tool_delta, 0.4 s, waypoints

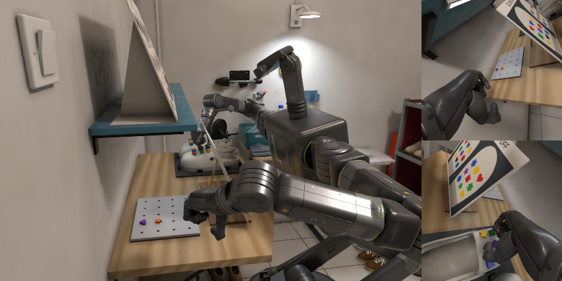R -30 409 1223, 1 100 -7, -51 -5 -86, 18, tips 18 24 108, 17 70 107, 6 43 74, -10 41 66, -21 39 59. L -18 386 591, -19 96 19, 66 27 -70, 23, tips 16 -20 106, 16 -73 107, 6 -44 74, -10 -40 66, -21 -39 59. Base. Camera 514, 0 29 96, 100 1 0

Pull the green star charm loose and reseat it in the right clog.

R437480476489499501502t500499499i500500500m500500500r500500500l500500500 L501499498500500500501t501501500i500500500m500500500r500500500l500500500 B500500499
